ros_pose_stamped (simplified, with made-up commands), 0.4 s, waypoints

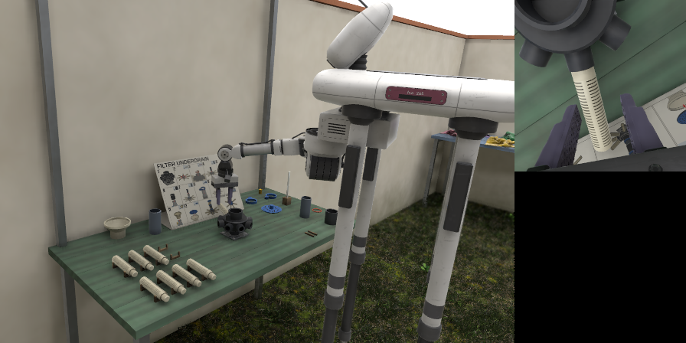R 739 -228 114, 0 1 -100, 63 78 0, 42. Base. Camera -104 1204 744, 42 -87 -28, -89 -45 6
pose: {position: {x: 0.7385, y: -0.2276, z: 0.1144}, orientation: {x: -0.333, y: -0.943, z: -0.003, w: 0.000}}
gripper: {position: 0.0418}
base: {forward: 0.0000, left: 0.0000, turn_left: 0.000}

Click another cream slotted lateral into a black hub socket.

pose: {position: {x: 0.7496, y: -0.0679, z: 0.1025}, orientation: {x: -0.262, y: -0.965, z: -0.001, w: -0.001}}
gripper: {position: 0.0468}
base: {forward: -0.0002, left: 0.0001, turn_left: 0.000}
